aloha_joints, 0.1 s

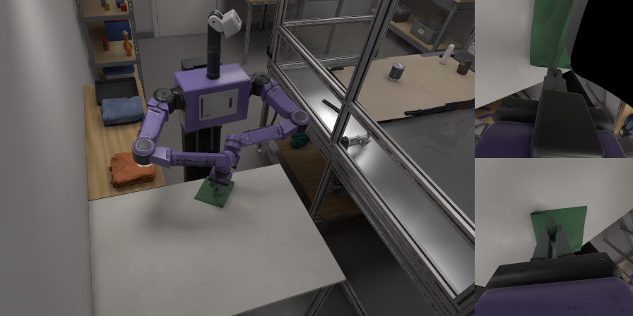R joints 79 38 87 110 45 112 75, 416 -114 97, -9 -12 -99, -61 -78 15, 14. L joints 80 21 83 115 -71 -92 84, 324 -34 92, -9 -11 -99, -61 -78 14, 4. Torso joints 757. Base. Camera 1357 -528 1329, -63 34 -70, 41 91 7
[1.392, 0.368, 1.441, 2.012, -1.247, -1.609, 1.470, 0.04, 1.378, 0.658, 1.521, 1.927, 0.777, 1.960, 1.302, 0.15, 0.757, 0.000, 0.000, 0.000]

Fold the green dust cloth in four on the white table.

[1.321, 0.356, 1.438, 1.991, -1.306, -1.552, 1.439, 0.00, 1.362, 0.675, 1.477, 1.933, 0.765, 1.967, 1.295, 0.09, 0.756, 0.000, 0.000, 0.000]
